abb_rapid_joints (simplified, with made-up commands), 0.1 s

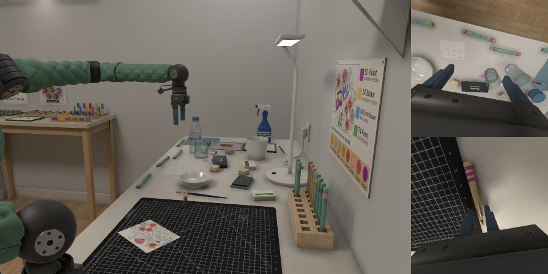R joints 73 64 -89 110 78 -78 46, 692 -379 15, 0 0 -100, 2 -100 0, 23. L joints 128 89 -128 107 91 -90 18, 609 665 204, 0 0 -100, 0 100 0, 110. Torso joints 610. Base. Camera 997 -750 457, -18 96 -22, 98 19 0
T_ROB_R: MoveAbsJ [73.0,64.3,-89.4,110.2,77.6,-78.4,45.8], v10, fine, tool0;
T_ROB_R: g_MoveTo 22.8;
T_ROB_L: MoveAbsJ [128.3,88.9,-128.0,107.2,90.5,-89.8,18.0], v10, fine, tool0;
T_ROB_L: g_MoveTo 110.0;
Set_torso [610.3];
Set_base [0.0,0.0,0.0];

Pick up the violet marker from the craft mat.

T_ROB_R: MoveAbsJ [73.0,64.3,-89.4,110.2,77.6,-78.5,45.8], v10, fine, tool0;
T_ROB_R: g_MoveTo 0.0;
